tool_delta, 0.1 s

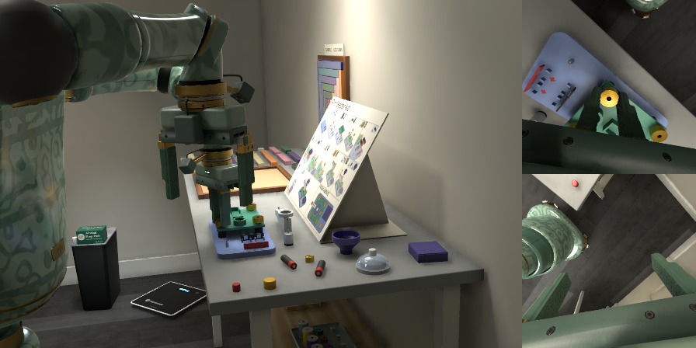R -84 198 762, 0 100 0, 89 0 -46, 110. L -104 359 1159, 0 100 0, -61 1 79, 22. Base. Camera 414, -1 22 97, 100 5 0

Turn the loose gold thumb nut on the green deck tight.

R500500500 L500501501500500555478 B500500500
